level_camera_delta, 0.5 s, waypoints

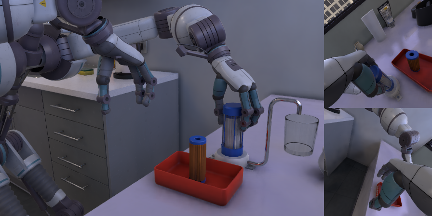R -94 174 664, -1 100 0, 73 0 69, 85, tips 21 5 154, 30 111 155, 6 111 155. L 184 246 714, 2 100 1, -62 0 78, 45, tips 28 -24 153, 29 -93 155, 5 -87 155. Camera 367, -1 28 96, 100 2 0

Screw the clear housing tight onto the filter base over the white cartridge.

R500500500500500500501t500500500i500500500m500500500 L499494501500501500510t498505500i500494500m499492500
